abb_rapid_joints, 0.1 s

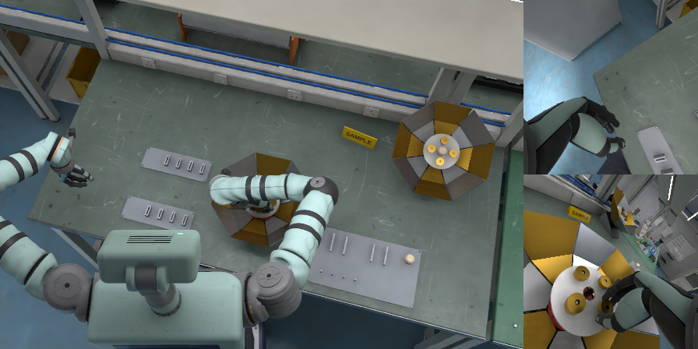R joints 70 41 -89 108 121 -140 -131, 375 -191 112, -1 0 -100, -3 -100 0, 18, tips 13 24 104, 21 54 105, 5 55 105. L joints 96 80 -111 104 -97 78 -70, 428 321 217, -1 -60 -80, 15 -80 59, 16, tips 13 -25 105, 20 -54 105, 6 -54 106. Torso joints 335. Base. Camera -234 -222 1718, 41 1 -91, 0 -100 -1
T_ROB_R: MoveAbsJ [69.7,41.2,-88.5,107.6,120.7,-139.6,-130.9], vmax, fine, tool0;
T_ROB_R: g_MoveTo 17.9;
T_ROB_R: Set_thumb [12.7,24.0,104.5];
T_ROB_R: Set_index [20.6,54.0,105.1];
T_ROB_R: Set_middle [5.2,54.9,105.1];
T_ROB_L: MoveAbsJ [96.1,79.8,-110.9,104.2,-97.0,78.2,-70.3], vmax, fine, tool0;
T_ROB_L: g_MoveTo 16.5;
T_ROB_L: Set_thumb [12.6,-24.9,104.7];
T_ROB_L: Set_index [20.3,-53.9,105.4];
T_ROB_L: Set_middle [5.6,-54.1,105.7];
Set_torso [335.3];
Set_base [0.0,0.0,0.0];

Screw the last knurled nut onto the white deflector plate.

T_ROB_R: MoveAbsJ [72.0,40.6,-89.5,101.7,127.9,-134.3,-123.4], vmax, fine, tool0;
T_ROB_R: g_MoveTo 2.8;
T_ROB_R: Set_thumb [13.6,35.9,101.0];
T_ROB_R: Set_index [19.8,49.3,103.9];
T_ROB_R: Set_middle [5.1,49.4,103.2];
T_ROB_L: g_MoveTo 16.7;
T_ROB_L: Set_thumb [12.7,-24.7,104.7];
T_ROB_L: Set_index [20.2,-53.1,105.4];
T_ROB_L: Set_middle [5.5,-53.7,105.7];
